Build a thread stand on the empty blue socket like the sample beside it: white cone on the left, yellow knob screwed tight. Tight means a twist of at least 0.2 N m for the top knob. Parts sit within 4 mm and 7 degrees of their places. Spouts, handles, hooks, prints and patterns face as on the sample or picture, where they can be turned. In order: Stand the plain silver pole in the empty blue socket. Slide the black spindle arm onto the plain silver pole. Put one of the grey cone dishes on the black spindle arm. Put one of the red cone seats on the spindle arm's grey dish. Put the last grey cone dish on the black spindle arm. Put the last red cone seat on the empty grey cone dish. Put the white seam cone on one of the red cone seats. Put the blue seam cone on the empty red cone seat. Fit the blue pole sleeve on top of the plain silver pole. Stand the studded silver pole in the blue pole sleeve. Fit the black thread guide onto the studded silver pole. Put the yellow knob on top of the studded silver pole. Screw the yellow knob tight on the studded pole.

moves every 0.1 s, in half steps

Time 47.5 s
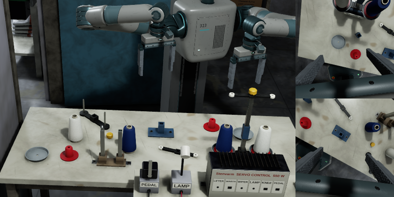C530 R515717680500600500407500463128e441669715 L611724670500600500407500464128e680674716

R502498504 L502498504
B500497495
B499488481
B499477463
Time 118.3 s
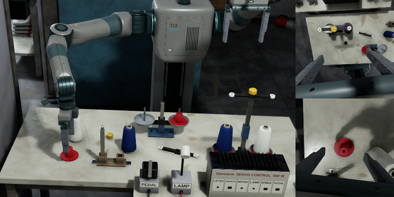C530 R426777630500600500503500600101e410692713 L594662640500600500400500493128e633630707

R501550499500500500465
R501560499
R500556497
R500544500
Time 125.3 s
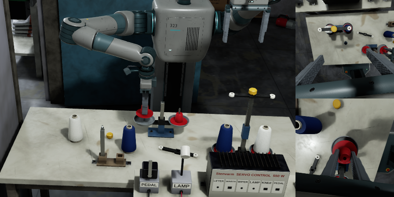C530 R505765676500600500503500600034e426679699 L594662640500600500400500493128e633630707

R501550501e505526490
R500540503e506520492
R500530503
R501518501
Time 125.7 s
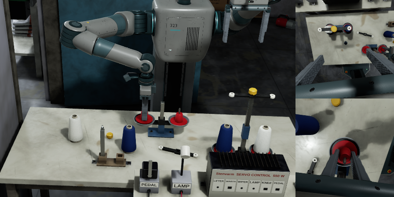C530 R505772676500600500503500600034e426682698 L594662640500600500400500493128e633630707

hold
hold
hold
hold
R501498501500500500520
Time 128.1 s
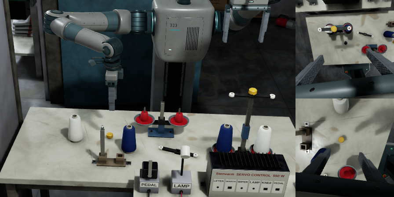C530 R467751668501600500503500600084e403680724 L594662640500600500400500493128e633630707

R372488478
R374488477
R374492477e477514543
R378498478e483508535
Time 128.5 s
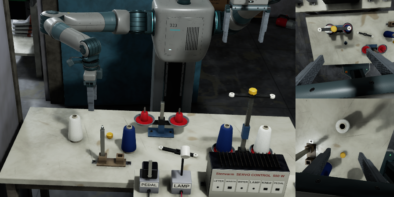C530 R448750664501600500503500600084e397684734 L594662640500600500400500493128e633630707

R395512482e487510525
R419524485
R451534490
R478536496
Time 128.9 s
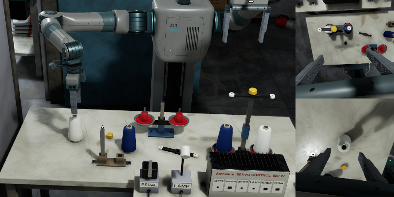C530 R431752661501600500503500600084e395686738 L594662640500600500400500493128e633630707

R493526501
hold
hold
hold
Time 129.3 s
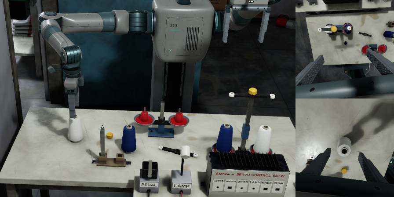C530 R429757660500600500503500600084e395687739 L594662640500600500400500493128e633630707

R501518501
R501538501
R501564501
R503576500499500501500
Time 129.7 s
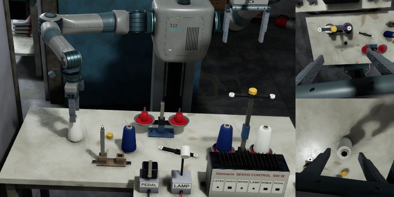C530 R429762660500600500503500600084e395688738 L594662640500600500400500493128e633630707

R501574501
R501558501
R501532501
hold
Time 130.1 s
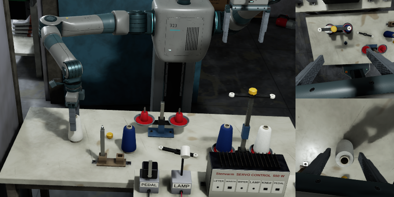C530 R429773660500600500503500600084e395691737 L594662640500600500400500493128e633630707

hold
R501498501
R501498501
hold
R501498501500500500464
hold
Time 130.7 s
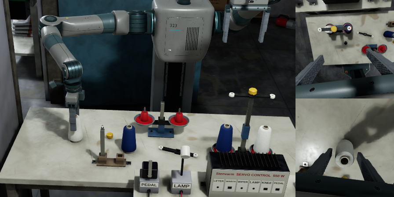C530 R429774660500600500503500600060e395691737 L594662640500600500400500493128e633630707

hold
hold
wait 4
R503478503
R508458503
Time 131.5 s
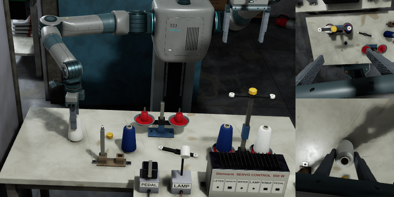C530 R429773660500600500503500600053e395691737 L594662640500600500400500493128e633630707

R529434506e505478493
R553422508e511470482
R580420511
R601424514
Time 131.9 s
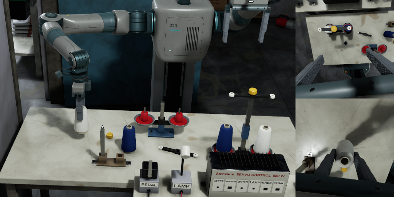C530 R438761661500600500503500600053e396687736 L594662640500600500400500493128e633630707

R614432516
R619438519
R622440519e537458445
R622442519
